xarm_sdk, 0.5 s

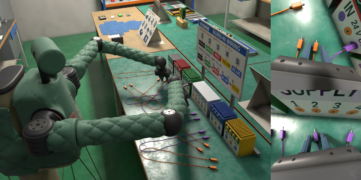R 783 350 20, 37 21 -91, 51 -86 0, 31. L 682 682 19, 18 39 -90, 90 -43 0, 31. Camera 518 -1076 1024, -3 85 -52, 100 -1 -7
right.set_servo_cartesian([782.9, 350.4, 20.3, 179.9, -25.2, 30.5])
right.set_gripper_position(237)
left.set_servo_cartesian([682.0, 681.8, 18.8, -179.9, -25.3, 64.2])
left.set_gripper_position(238)

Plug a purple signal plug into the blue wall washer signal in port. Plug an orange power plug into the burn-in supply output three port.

right.set_servo_cartesian([782.2, 350.1, 16.9, 179.9, -25.1, 30.5])
left.set_servo_cartesian([682.2, 681.7, 16.2, -180.0, -25.0, 64.3])
